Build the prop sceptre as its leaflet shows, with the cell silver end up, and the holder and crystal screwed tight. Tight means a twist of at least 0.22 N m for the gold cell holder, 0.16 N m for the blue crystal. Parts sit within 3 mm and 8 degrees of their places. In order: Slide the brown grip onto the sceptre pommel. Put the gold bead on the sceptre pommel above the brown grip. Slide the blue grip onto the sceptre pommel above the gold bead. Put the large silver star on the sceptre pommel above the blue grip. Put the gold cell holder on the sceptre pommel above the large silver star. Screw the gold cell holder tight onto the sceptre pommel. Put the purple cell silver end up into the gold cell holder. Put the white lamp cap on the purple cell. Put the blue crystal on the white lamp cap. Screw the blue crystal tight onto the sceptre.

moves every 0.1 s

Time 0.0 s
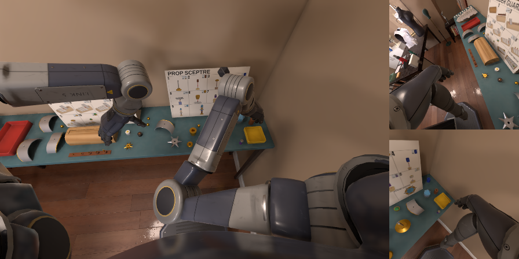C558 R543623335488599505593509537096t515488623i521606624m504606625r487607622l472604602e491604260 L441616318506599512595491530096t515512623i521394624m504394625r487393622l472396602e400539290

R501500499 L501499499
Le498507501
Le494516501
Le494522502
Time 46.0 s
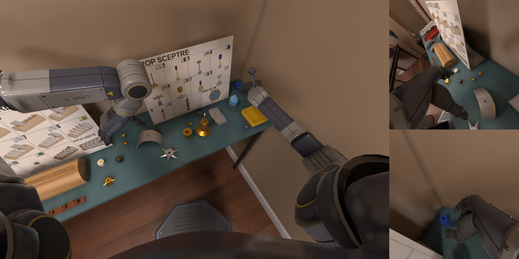C558 R563644405459564565584500554030t515515624i515578625m506543574r490540566l479539559e593610285 L441616318506599512595491530096t515512623i521394624m504394625r487393622l472396602e397546291

R494514516t500505500i500496500m500500499r500500499e488496518
R496512514t500499500i500501500m500500501r500500501
R496510511
R496509509
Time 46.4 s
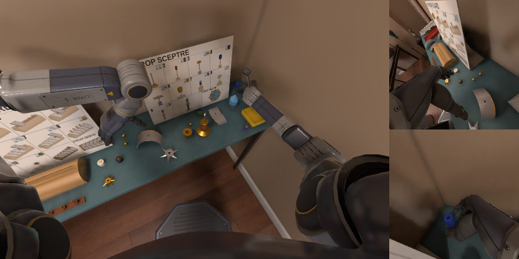C558 R561650411459564565585501553028t515517624i515577625m506543574r490540566l479539559e589609291 L441616318506599512595491530096t515512623i521394624m504394625r487393622l472396602e397546290

R497507508
R498504504r500500499
hold
hold
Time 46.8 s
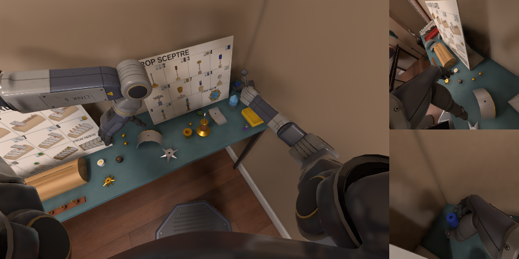C558 R560653414459564565585501553029t515516624i515577625m506543575r490540566l479539559e586609294 L441616318506599512595491530096t515512623i521394624m504394625r487393622l472396602e397546290

hold
Rt500505500i500495500
hold
Ri500495500
Rt500503500i500494500
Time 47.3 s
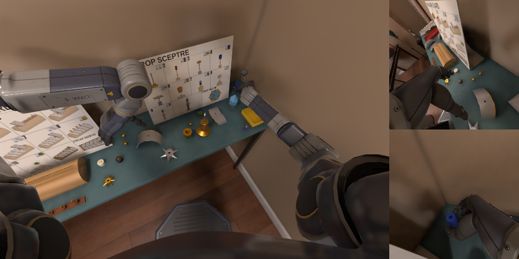C558 R560653414459564565585501553022t515520624i515573626m506543575r490540566l479539559e586609294 L441616318506599512595491530096t515512623i521394624m504394625r487393622l472396602e397546290

Rt500503500i500494500
Rt500503501i500494500
Rt500503500i500494500
R500499499t500504500i500494500
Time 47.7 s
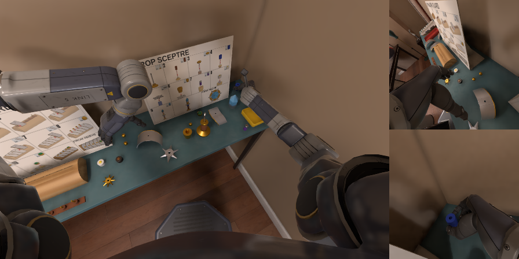C558 R560653414459564565585501553016t515524625i515566626m506543575r490540566l479539559e586609294 L441616318506599512595491530096t515512623i521394624m504394625r487393622l472396602e397546290

Rt500505500i500494500
Rt500504499i500495498m500500499
Rt501510498i502491497m500500497r500500498l500500498
Rt501515496i502486495r500500497
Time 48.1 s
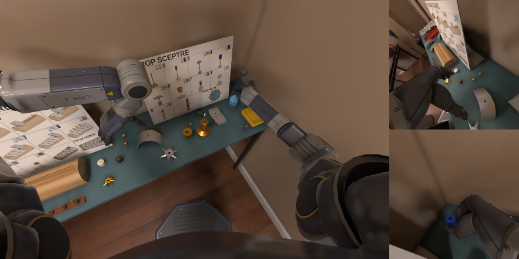C558 R560653414459564565585501553014t515524625i515563625m506544573r490540565l479539559e586609294 L441616318506599512595491530096t515512623i521394624m504394625r487393622l472396602e397546290

Rm500500497r500500497l501500497
Rt501515496i502485495m500500497r500500497
Rm500500497r500500497l501501498
Rm500500497r500500497l500500498
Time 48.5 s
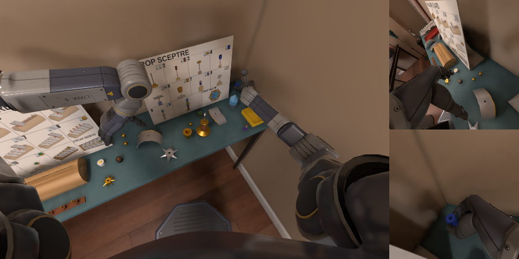C558 R560653414459564565585501553013t515526624i515563625m506544569r490540561l479540555e586609294 L441616318506599512595491530096t515512623i521394624m504394625r487393622l472396602e397546290

hold
R500492498m500500497r500501497l500500498
R500479496500499500500
R500469487500496500500m500500497r500501498l500501498e520491492
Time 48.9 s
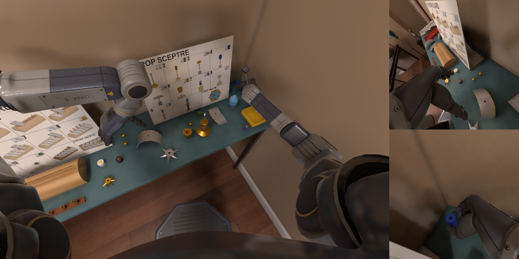C558 R560649413458564565584501554013t515526624i515563625m507544566r490541558l479540553e588608293 L441616318506599512595491530096t515512623i521394624m504394625r487393622l472396602e397546290

R500465472500491500500e531491480
R500466461500488500500m500501497r499501498l500501498e535491470
R499466456500486500500
R496468455500485500500
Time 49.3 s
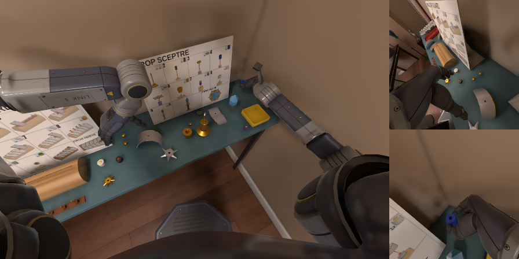C558 R560632396448564556573500568013t515526624i515563625m507545563r490542556l478541551e602605281 L441616318506599512595491530096t515512623i521394624m504394625r487393622l472396602e397546290

R492471454499484500500r500502499l500501500e532478469
R487475454499483500500e531472472
R481480454500482500500e526471474
R474487455500481501500e520473479
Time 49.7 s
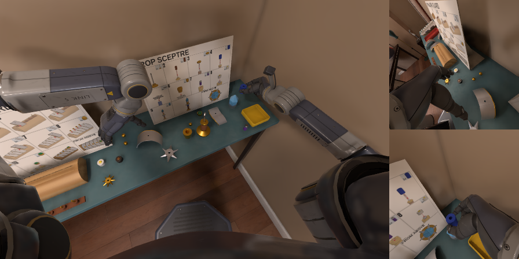C558 R554623378437564544557500582013t515526624i515563625m507545563r490543556l478542551e614595268 L441616318506599512595491530096t515512623i521394624m504394625r487393622l472396602e397547291

R467494457499481501500e515476486
R463496460500481500500e511478493
R461495462500482500500e509478499
R462491463500483501500
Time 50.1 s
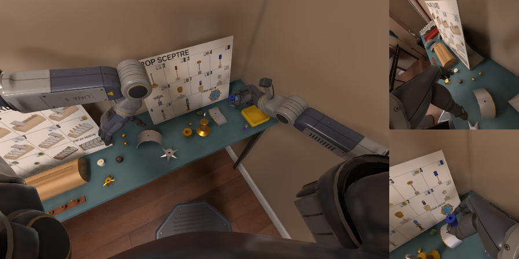C558 R537621358427564523530500595013t515526624i515563625m507545563r490543556l478542551e619586263 L441616318506599512595491530096t515512623i521394624m504394625r487393622l472396602e397546291

R464484465500484501500
R471480470500486500500
R478481478500490500500
R486486487500494500500
